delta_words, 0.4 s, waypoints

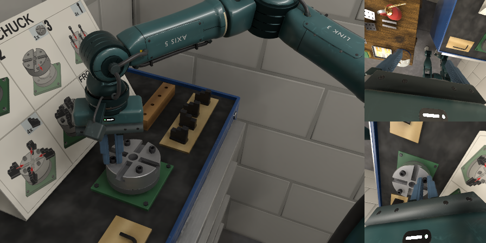R -102 475 480, -1 100 1, -99 0 -17, 12. L -169 266 89, 0 100 0, 38 0 92, 110. Base. Camera 552, 4 63 78, 100 -6 0

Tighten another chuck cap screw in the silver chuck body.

R right 1 near 1 tipnear 1 cw 50 close 12 L right 0 B500500500
